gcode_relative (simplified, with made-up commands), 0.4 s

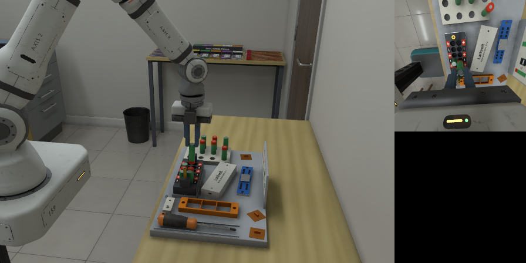R 460 260 967, -1 0 -100, 100 0 -1, 17. Base. Camera 613 -664 1440, -13 90 -42, 99 15 0

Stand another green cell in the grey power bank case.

G91 G1 X0.2 Y-4.7 Z-26.6 A0.0 B0.0 C0.0 S12.9
